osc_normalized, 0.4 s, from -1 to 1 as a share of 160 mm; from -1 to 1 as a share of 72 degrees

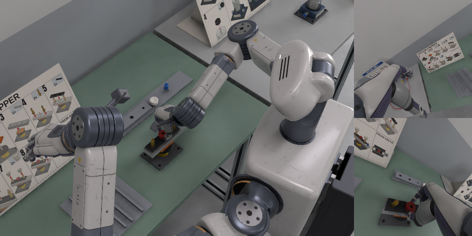R 458 -138 109, 0 2 -100, 86 -50 -1, 13, tips 14 27 124, 15 65 126, 7 45 63, -10 43 56, -22 42 51. L 432 341 548, 0 0 -100, -100 0 0, 96, tips 15 12 123, 21 -106 124, 4 -106 125, -13 -107 122, -28 -104 102. Base. Camera -26 794 1435, 27 -58 -76, -87 -49 6

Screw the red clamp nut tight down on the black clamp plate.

[-0.005, -0.002, -0.003, -0.003, 0.000, -0.422, 1.00, 0.000, 0.000, 0.000, 0.000, 0.000, 0.000, 0.000, 0.000, 0.000, 0.000, 0.000, 0.000, 0.000, 0.000, 0.000, 0.000, 0.000, 0.000, 0.000, 0.000, 0.000, -1.00, 0.000, 0.000, 0.000, 0.000, 0.000, 0.000, 0.000, 0.000, 0.000, 0.000, 0.000, 0.000, 0.000, 0.000, 0.000, 0.000, 0.000, 0.000]
